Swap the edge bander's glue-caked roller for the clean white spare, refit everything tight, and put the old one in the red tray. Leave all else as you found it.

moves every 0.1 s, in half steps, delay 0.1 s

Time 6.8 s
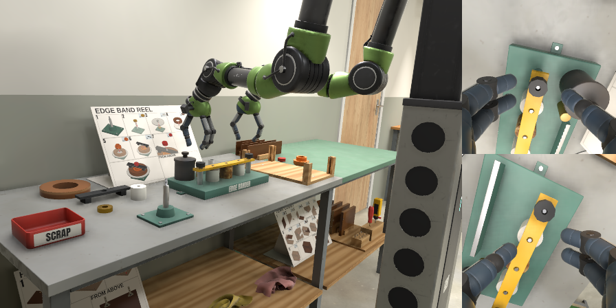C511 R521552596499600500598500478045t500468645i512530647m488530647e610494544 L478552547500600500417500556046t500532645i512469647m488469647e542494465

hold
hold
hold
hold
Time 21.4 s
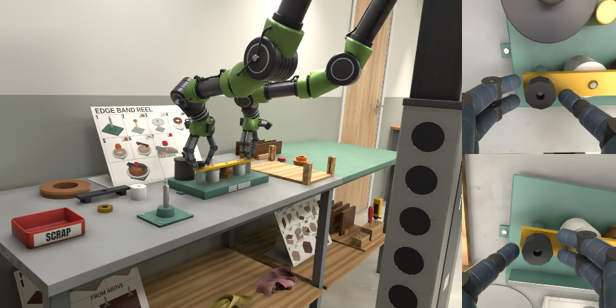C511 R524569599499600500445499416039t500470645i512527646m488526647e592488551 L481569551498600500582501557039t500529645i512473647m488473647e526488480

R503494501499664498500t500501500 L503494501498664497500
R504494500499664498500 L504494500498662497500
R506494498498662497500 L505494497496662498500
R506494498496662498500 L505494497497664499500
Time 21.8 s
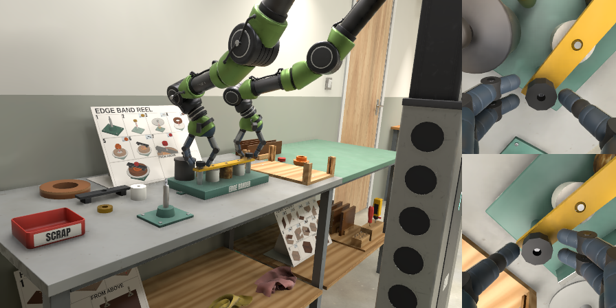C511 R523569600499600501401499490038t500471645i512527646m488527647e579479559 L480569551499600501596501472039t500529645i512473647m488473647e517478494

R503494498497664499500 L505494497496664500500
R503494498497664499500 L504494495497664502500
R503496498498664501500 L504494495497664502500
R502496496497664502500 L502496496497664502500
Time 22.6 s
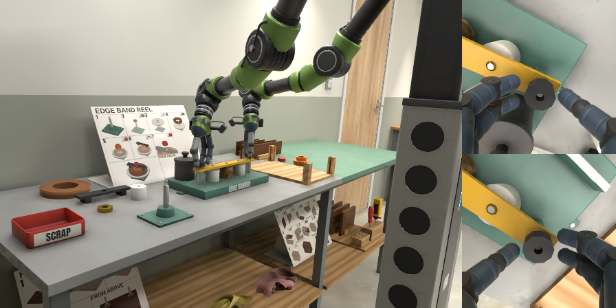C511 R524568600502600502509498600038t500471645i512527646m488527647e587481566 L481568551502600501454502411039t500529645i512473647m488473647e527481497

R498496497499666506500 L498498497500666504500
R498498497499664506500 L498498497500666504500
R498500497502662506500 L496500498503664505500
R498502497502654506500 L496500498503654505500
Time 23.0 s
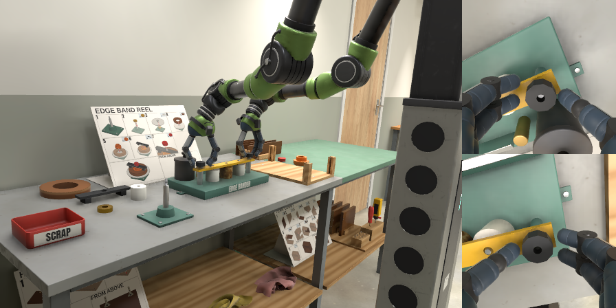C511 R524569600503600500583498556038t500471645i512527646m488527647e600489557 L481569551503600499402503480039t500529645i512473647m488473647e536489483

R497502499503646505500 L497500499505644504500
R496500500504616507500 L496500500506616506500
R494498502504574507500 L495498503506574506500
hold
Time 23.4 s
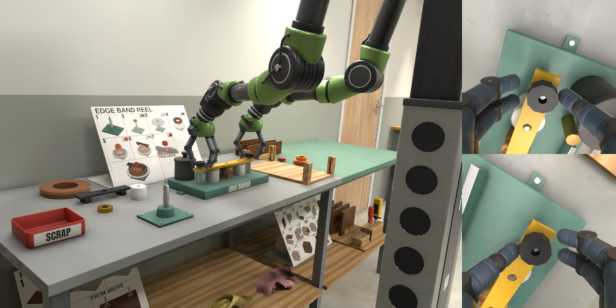C511 R524569600502600499599498485038t500471645i512527646m488527647e608493549 L481569551502600499414502551039t500529645i512473647m488473647e541493472

hold
hold
hold
R501498497
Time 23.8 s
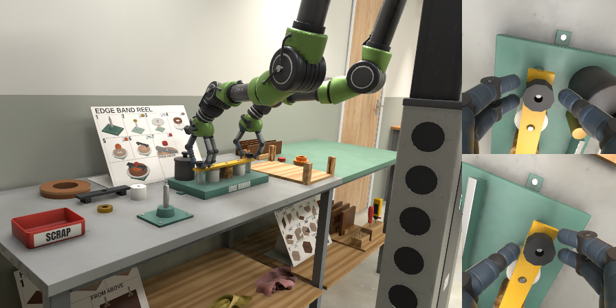C511 R523569600500600500597500475038t500471645i512527646m488527647e610493547 L480569551500600500420500559039t500529645i512473647m488473647e541493470

hold
Rt500508500i500492500m500491500 Lt500492500i500508500m500509500
Rt500511500i500489500m500489500 Lt500488500i500512500m500512500
R500498500500498500500t500505500i500496500m500496499 L500498500500498500500t500497500i500501500m500502500
R500498500500494500500t500508498i500494499m500494498 L500498500500494500500t500492497i500507498m500507497
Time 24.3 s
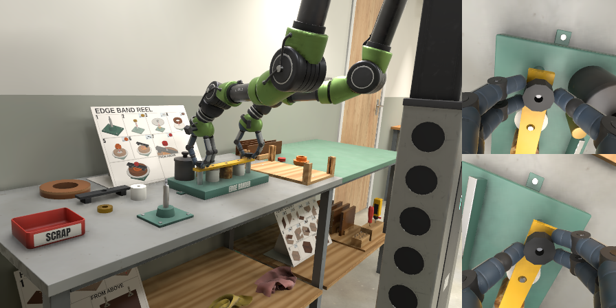C511 R523569600500600500597500475025t500478645i512521647m488520647e610493547 L480569551500600500420500559025t500522646i512480647m488480647e541493470

R502498499500476500500t500519491i500485494m500485494 L501500497500476500500t500480491i500515494m500517493
R501498497500446500500t500527486i500478491m500478491 L501500497500446500500t500470484i500524490m500526489
R503498498500410500500t500521490i500483493m500483493 L501498497500410500500t500470484i500523490m500525489
R503496498500376500500t500523489i500481492m500482492 L502498496500376500500t500475488i500519492m500522491
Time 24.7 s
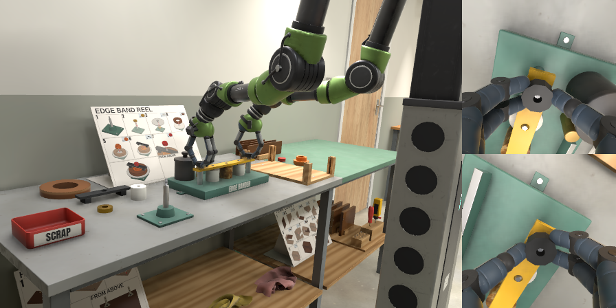C511 R523569600501600500600499491020t500481644i512519646m488518646e609493548 L480569551501600500411501545020t500519644i512482645m488481646e541493471

R503496498498354501500t500526487i500479491m500479491 L502496496498354501500t500478491i500517494m500519493
R502496496498342501500t500529485i500477490m500477490 L502496496499342503500t500475488i500519492m500522491
R502496496497336502500 L502496496498338504500t500472486i500522491m500524490
R503496498497336502500t500528485 L502496496497336502500t500471485i500523490m500525489
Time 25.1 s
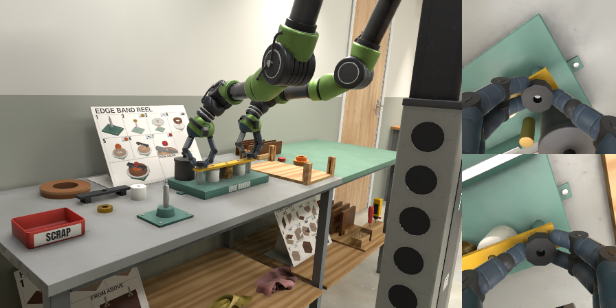C511 R523569600501600502578498563020t500481644i512519645m488517645e602490555 L480569551501600501404502471020t500519644i512483645m488482646e537490481

R502496499496336500500 L501496497498336501500
R502496499497336499500 L501496497497336499500
R502494499496336498500 L502496499497336499500
R502494499496336498500 L502496499496336498500
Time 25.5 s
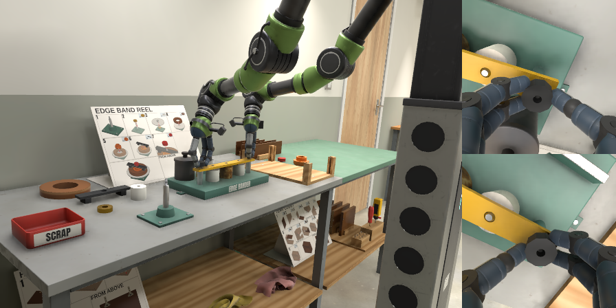C511 R524569600499600502501498600020t500481643i512519645m488517645e589483565 L481569551500600502462502407020t500519644i512483645m488482646e529482495

R502494499498336497500 L502496499498336497500
R502494499498334497500 L502496499498336497500
R502494499500334496500 L502496499499336498500
R501494497500334496500 L502496499501336497500
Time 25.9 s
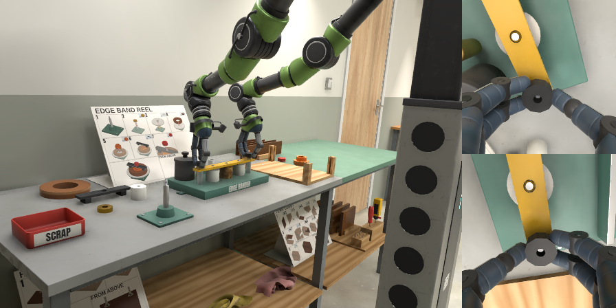C511 R524569600499600501423498564020t500481643i512519645m488517645e577475568 L481569551499600501548501412020t500519644i512483645m488482646e518473503

R501494497501336497500 L502496499501336497500
R501496497501336497500 L502496499502336496500
R501496497501336497500 L502496499503336498500
R501496497503334498500 L502496499503336498500
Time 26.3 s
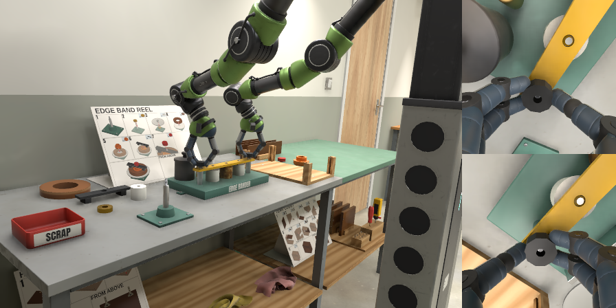C511 R524569600498600499402498481020t500481643i512519645m488517645e577478562 L481569551498600499598501481020t500519644i512483645m488482646e516476497

R501496497503334498500 L500496500503336498500
R501496497504334500500 L499496498503334498500
R501496497504334500500 L499496498504334500500
R501496494504334500500 L501496497504334500500
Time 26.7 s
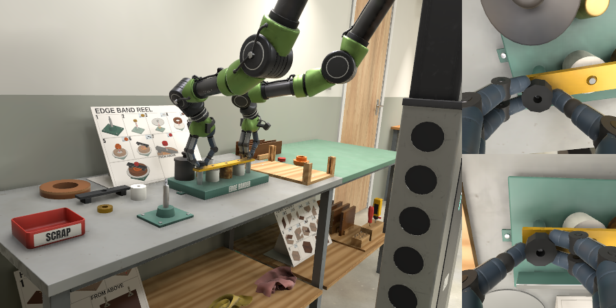C511 R524569600499600498453498412020t500481643i512518645m488517645e589486552 L481569551499600498577502564020t500519644i512483645m488482646e524486483

R501496494504340500500 L501496497506340501500
R502496496504350502500 L501496497506350501500
R502496496504366502500 L501496497507366503500
R501494497505406504500 L501496497507404503500
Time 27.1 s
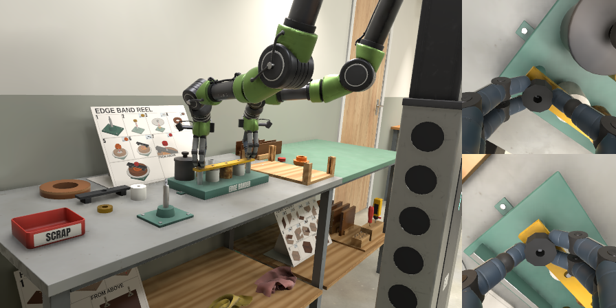C511 R523569600501600498536498407020t500481643i512518645m488517645e603492547 L481569551501600498502502600019t500519644i512483645m488482646e535492473

R502494499505446504500
hold
hold
hold
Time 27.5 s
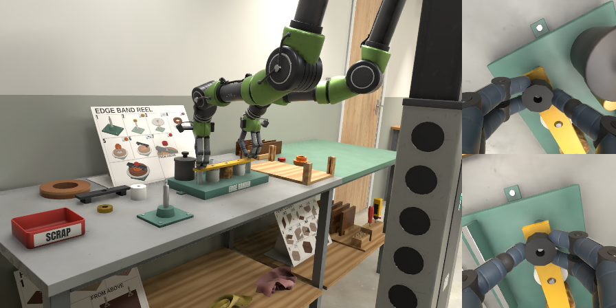C511 R523569600501600500563500422020t500481643i512518645m488517645e608493545 L480569551500600500471500596020t500519644i512483645m488482646e539493469

hold
R502496496501504502500t500522490i500482492m500483493 L502498496501504502500t500477490i500518493m500519493
R502496496500512500500t500508497i500494498m500494498 L502498496501512502500t500492497i500506498m500507498
R504494495500540500500t500499500i500501500m500501500 L502494496500540500500t500501500i500499500m500499500
R502492496500572500500t500498500i500502500m500502500 L502492496500572500500t500502500i500498500m500498500
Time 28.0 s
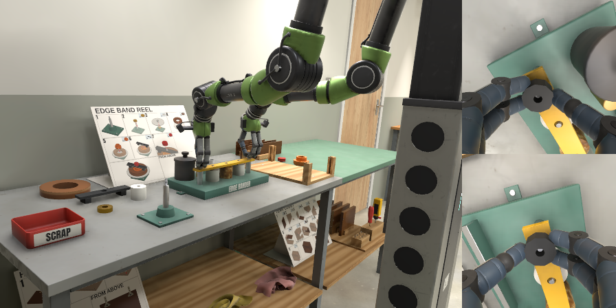C511 R523569600500600500562500421021t500480644i512518645m488517645e608493545 L480569551500600500472500596021t500520644i512483646m488482646e539493469

R503492498500608500500t500498500i500503500m500503500 L502492496500610500500t500502500i500497500m500496500
R502494499500636500500t500498500i500504500m500504500 L502494499502636499500t500502500i500496500m500496500
R503496501502652499500t500496500i500506500m500507500 L500494500502654499500t500504500i500493500m500494500
R503496501503660498500t500495501i500505501m500506501 L501496502503660498500t500505501i500494501
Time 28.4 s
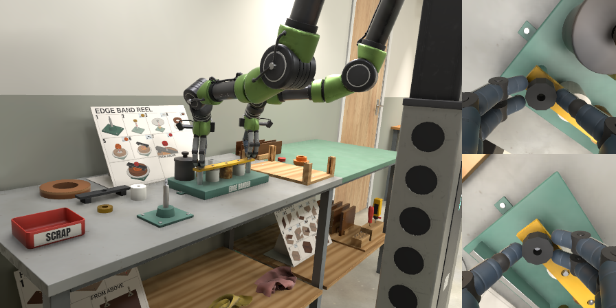C511 R524568600500600498518498402029t500475644i512522646m488520646e603492547 L481568551499600498520502598029t500525645i512480646m488478646e535492473

R501496502503664498500t500495501i500504501m500505501 L501496502503662498500t500505501i500495501m500496501
R500494500503664498500t500499501 L501496502502664496500t500501501
R502496499502664499500 L501494502501664497500t500499500
R503496501501662497500 L503494501498664497500m500499500
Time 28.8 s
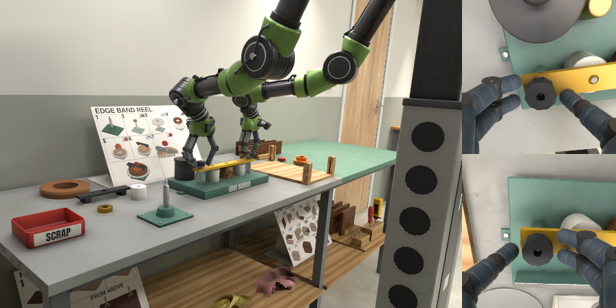C511 R523569600499600499436499423039t500470645i512527647m488527646e588486553 L480569551498600500588502547040t500530646i512473647m488473647e523485483

R504496500499662498500 L504494500499662498500
R504494500498664497500 L506494498497662499500
R506494498497664499500 L506494498497662499500
R505494497497664499500 L505494497496664500500
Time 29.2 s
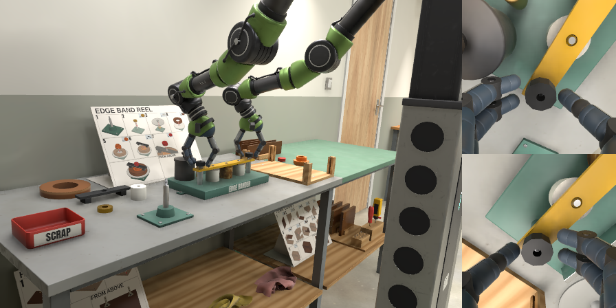C511 R523569600499600501400499500039t500471646i512527647m488527646e577477562 L480569551499600501592501462039t500529645i512473647m488472647e516476497

R505496497497664499500 L502494496496664500500
R503496498496664500500 L502494496497664502500
R502496496497664502500 L502496496497664502500
R502496496498664504500 L501496497499664503500
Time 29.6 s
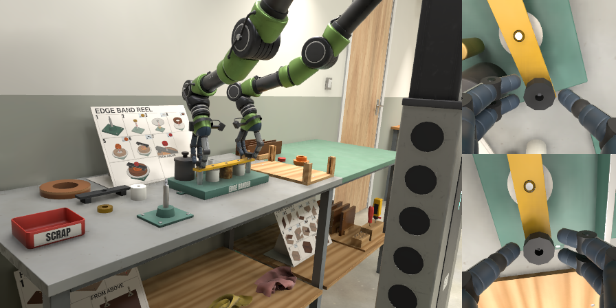C511 R524568600501600502437499578038t500471646i512527647m488527646e577475568 L481568551501600501529501404039t500529645i512473647m488472647e519474502

R501496494498664504500 L501496497498664504500
R500496496498664504500 L500496496500664504500
R500496496498666504500 L498498497500666504500
R498498497499666506500 L498498497500666504500
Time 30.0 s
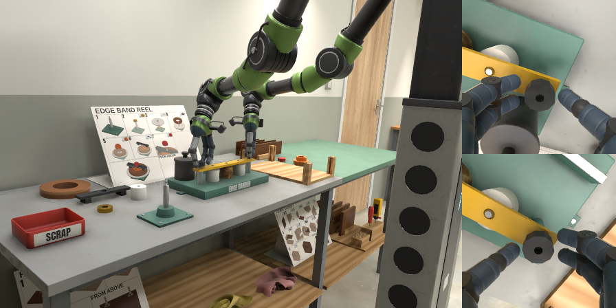C511 R524568600502600502520498598038t500471646i512527647m488527646e590484565 L481568551502600501445502417039t500529645i512473647m488472647e530483494

R498498497500666504500 L498498497502666506500
R498500497502664506500 L497500499503664505500
R498500497502654506500 L497500499503654505500
R496502498503644508500 L496500500505644504500
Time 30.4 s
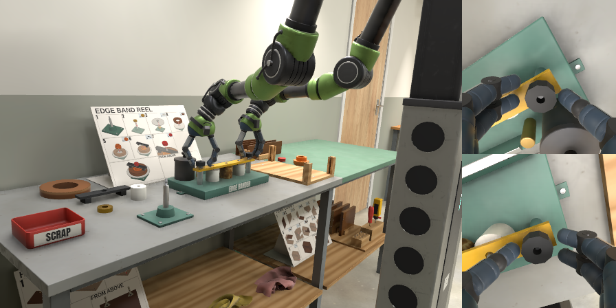C511 R524569600503600500589497546038t500471646i512527647m488527646e603491555 L481569551503600499400503491039t500529645i512473647m488472647e538490480

R494500499503616508500 L494498502506616506500
R493498500504574507500 L495498503506574506500
hold
R498498501502514503500
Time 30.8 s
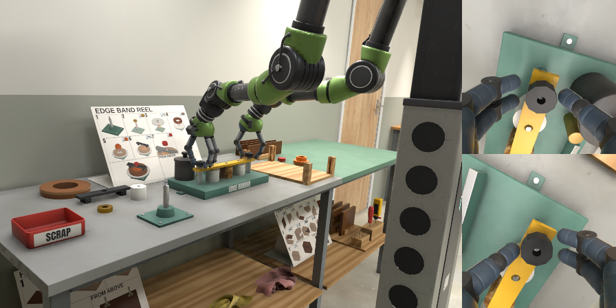C511 R524569599501600499598499481038t500471646i512527647m488527646e609493548 L481569551501600499416502555039t500529645i512473647m488472647e541493471

L500498500
R502498499
hold
hold
